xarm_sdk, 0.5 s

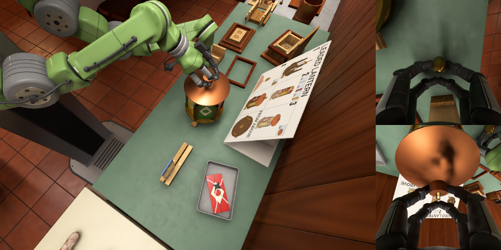R 572 340 237, 56 32 -76, -49 87 0, 25, tips 19 -21 146, 18 21 146, -18 5 145, -18 -5 145. L 468 493 17, 0 0 -100, -97 24 0, 20, tips 18 19 145, 18 -17 144, -18 -6 140, -18 6 140. Base. Camera 692 -45 703, -21 37 -91, 88 47 -1
right.set_servo_cartesian([571.6, 339.8, 236.6, 179.7, 40.1, -150.7])
right.set_gripper_position(171)
right.move_thumb(18.5, -20.5, 146.4)
right.move_index(18.4, 20.8, 146.1)
right.move_middle(-18.4, 4.8, 145.1)
right.move_ring(-18.4, -4.9, 145.1)
left.set_servo_cartesian([468.5, 493.3, 17.0, 179.9, 0.1, -103.6])
left.set_gripper_position(136)
left.move_thumb(18.4, 19.3, 145.0)
left.move_index(18.4, -16.9, 144.2)
left.move_middle(-18.4, -5.6, 140.1)
left.move_ring(-18.4, 5.5, 140.1)
base.move(0.0, 0.0, 0.0)

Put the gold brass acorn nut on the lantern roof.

right.set_servo_cartesian([571.2, 339.5, 235.5, 179.7, 40.0, -150.2])
right.set_gripper_position(87)
right.move_thumb(18.4, -21.7, 146.6)
right.move_index(18.4, 21.9, 146.1)
right.move_middle(-18.4, 6.0, 145.2)
right.move_ring(-18.4, -6.0, 145.2)
left.set_servo_cartesian([468.2, 493.1, 17.5, 180.0, 0.1, -103.6])
left.set_gripper_position(37)
left.move_thumb(18.4, 0.7, 138.1)
left.move_index(18.4, 8.7, 133.8)
left.move_middle(-18.4, 6.4, 135.6)
left.move_ring(-18.4, -6.5, 135.5)
base.move(0.0, 0.1, 0.0)
